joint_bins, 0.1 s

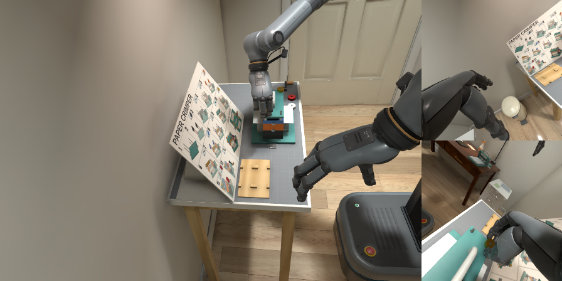R joints 69 45 -73 85 108 -55 -51, 587 -41 942, 0 -3 -100, -5 100 -3, 17, tips 16 28 123, 25 63 124, 6 61 124, -13 40 62. L joints -26 88 38 105 -92 67 -172, 478 428 1158, 0 -1 -100, -100 -1 0, 96, tips 17 13 122, 29 -106 123, 6 -107 125, -18 -107 121. Torso joints 728. Base. Camera 604 778 1609, 17 -70 -69, -99 -10 -14

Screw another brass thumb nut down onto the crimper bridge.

132 134 116 142 100 143 182 7 128 129 127 128 127 128 128 127 128 128 128 127 128 128 128 128 128 128 128 255 128 128 128 128 128 128 128 128 128 128 128 128 128 128 128 128
